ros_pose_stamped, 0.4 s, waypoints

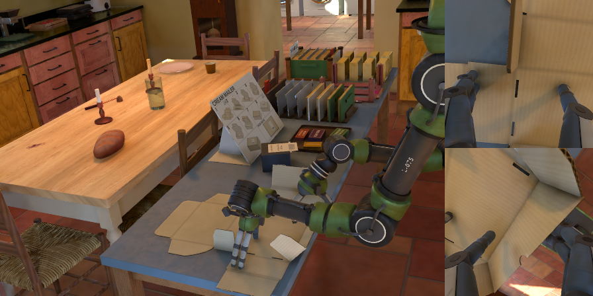R 444 -40 57, 10 4 -99, -79 -61 -10, 82, tips 0 -48 145, 12 54 146, -12 47 147. L 593 116 17, 18 2 -98, 1 -100 -2, 126, tips 0 75 145, 12 -74 147, -12 -74 147. Base. Camera 49 1240 915, 42 -81 -41, -90 -42 -11
right_pose: {position: {x: 0.4436, y: -0.0400, z: 0.0566}, orientation: {x: -0.896, y: 0.441, z: -0.037, w: 0.040}}
right_gripper: {position: 0.0819}
right_thumb: {thumb_x: 0.0000, thumb_y: -0.0483, thumb_z: 0.1455}
right_index: {index_x: 0.0115, index_y: 0.0542, index_z: 0.1460}
right_middle: {middle_x: -0.0115, middle_y: 0.0471, middle_z: 0.1469}
left_pose: {position: {x: 0.5927, y: 0.1161, z: 0.0173}, orientation: {x: -0.996, y: -0.006, z: -0.090, w: 0.012}}
left_gripper: {position: 0.1261}
left_thumb: {thumb_x: 0.0000, thumb_y: 0.0754, thumb_z: 0.1451}
left_index: {index_x: 0.0115, index_y: -0.0739, index_z: 0.1467}
left_middle: {middle_x: -0.0115, middle_y: -0.0737, middle_z: 0.1468}
base: {forward: 0.0000, left: 0.0000, turn_left: 0.000}

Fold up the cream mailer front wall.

right_pose: {position: {x: 0.4597, y: -0.0372, z: 0.0507}, orientation: {x: -0.904, y: 0.411, z: 0.034, w: -0.117}}
right_gripper: {position: 0.0639}
right_thumb: {thumb_x: 0.0000, thumb_y: -0.0491, thumb_z: 0.1454}
right_index: {index_x: 0.0115, index_y: 0.0369, index_z: 0.1462}
right_middle: {middle_x: -0.0115, middle_y: 0.0474, middle_z: 0.1469}
left_pose: {position: {x: 0.5894, y: 0.1164, z: 0.0032}, orientation: {x: -0.996, y: 0.001, z: -0.086, w: 0.006}}
left_gripper: {position: 0.1167}
left_thumb: {thumb_x: 0.0000, thumb_y: 0.0694, thumb_z: 0.1479}
left_index: {index_x: 0.0115, index_y: -0.0741, index_z: 0.1461}
left_middle: {middle_x: -0.0115, middle_y: -0.0558, middle_z: 0.1524}
